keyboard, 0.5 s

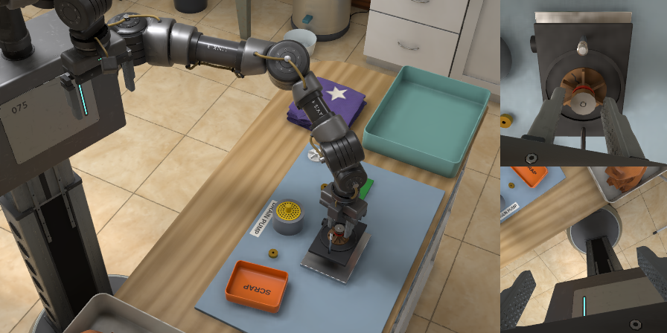R -284 808 967, 0 100 0, -73 0 -69, 110. L 223 1324 1062, 0 100 0, 75 0 -66, 40. Base. Camera 2281, 0 72 70, 100 1 0

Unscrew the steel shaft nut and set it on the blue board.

L> f3 w1 e1 x40
